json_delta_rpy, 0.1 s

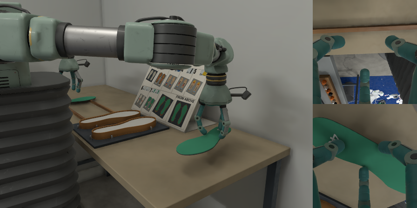R 590 -310 887, 3 0 -100, -94 -34 -3, 55, tips 0 -43 146, 30 15 148, -28 14 149. L 320 400 929, 1 0 -100, 53 -85 1, 69, tips 0 43 147, 37 -21 147, -37 -22 146. Base. Camera 42 -866 1176, 50 83 -26, 86 -52 -1

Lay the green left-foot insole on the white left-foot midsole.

{"right": {"position": {"x": -8.3, "y": 19.5, "z": -0.4}, "rotation": {"roll": -0.2, "pitch": 0.5, "yaw": 7.5}, "grip": 0.29}}
